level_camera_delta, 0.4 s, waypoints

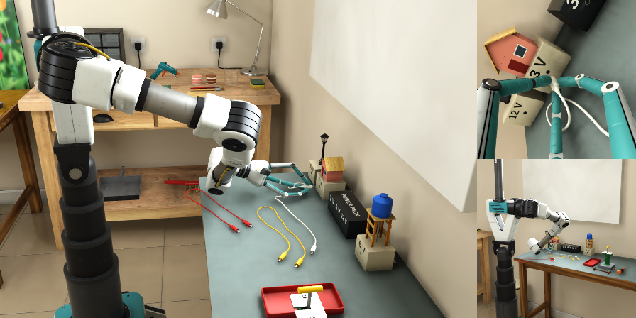R 225 676 1270, 93 35 10, -35 94 -3, 8, tips 0 -15 198, 7 4 199, -7 4 199. Camera 703, 0 41 91, 100 -1 0

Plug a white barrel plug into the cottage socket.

R502501501500498499492t500503499i496498498m505497498
